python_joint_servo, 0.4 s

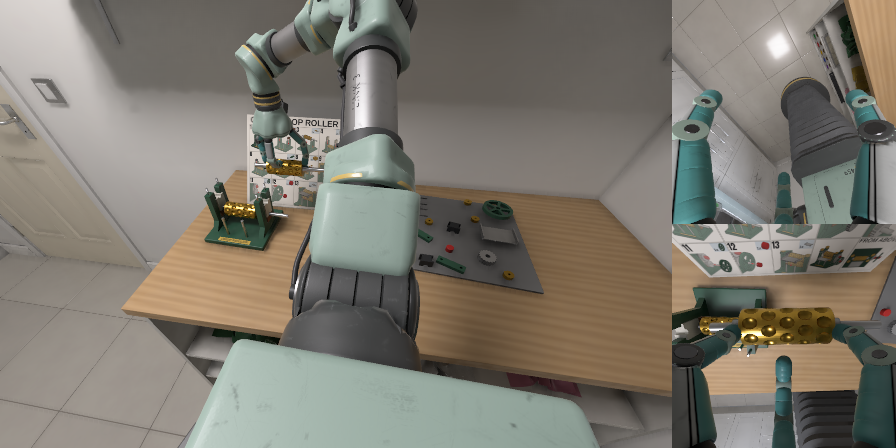R joints 0 125 -33 85 -72 79 -17, 293 -668 232, -2 -3 -100, -87 49 1, 68, tips 0 -59 146, 55 35 147, -1 0 135. L joints 129 11 -94 76 -99 128 -68, 453 10 433, 0 0 -100, 0 -100 0, 142, tips 0 82 147, 71 -41 147, -71 -41 147. Torso joints 400. Base. Head -80 42. Camera 40 -88 582, 13 -73 -67, -98 -18 0
right.servo_j([-0.001, 2.189, -0.584, 1.478, -1.265, 1.383, -0.305])
right.gripper.move(0.068)
right.move_thumb(0.000, -0.059, 0.146)
right.move_index(0.055, 0.035, 0.147)
right.move_middle(-0.001, 0.000, 0.135)
left.servo_j([2.252, 0.184, -1.634, 1.318, -1.735, 2.242, -1.188])
left.gripper.move(0.142)
left.move_thumb(0.000, 0.082, 0.147)
left.move_index(0.071, -0.041, 0.147)
left.move_middle(-0.071, -0.041, 0.147)
torso.move(0.400)
base.move(0.000, 0.000, 0.000)
head.move(-1.394, 0.734)

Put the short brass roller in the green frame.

right.servo_j([-0.411, 2.258, -0.179, 1.275, -1.202, 1.464, -0.278])
right.gripper.move(0.052)
right.move_thumb(-0.001, -0.030, 0.143)
right.move_index(0.029, -0.001, 0.141)
left.servo_j([2.253, 0.187, -1.632, 1.324, -1.734, 2.241, -1.184])
head.move(-1.392, 0.734)
